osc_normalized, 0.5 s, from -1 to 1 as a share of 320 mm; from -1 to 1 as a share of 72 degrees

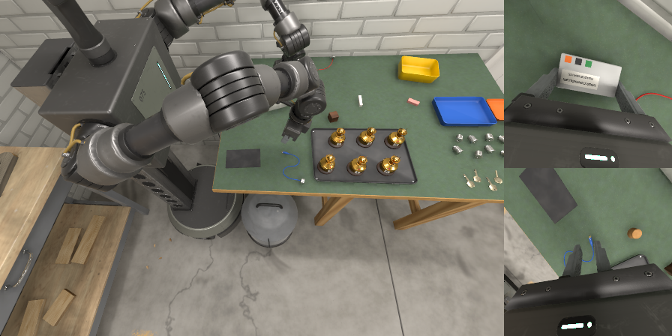R 526 -28 115, -25 8 -97, 33 95 0, 24. L 526 395 21, -14 44 -89, 95 30 0, 99. Base. Camera 474 -464 737, -9 44 -89, 100 5 -7

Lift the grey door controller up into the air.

[0.000, 0.000, 0.000, 0.000, 0.000, 0.000, 0.57, 0.001, 0.000, -0.002, 0.000, 0.000, 0.000, -1.00, 0.000, 0.000, 0.000]
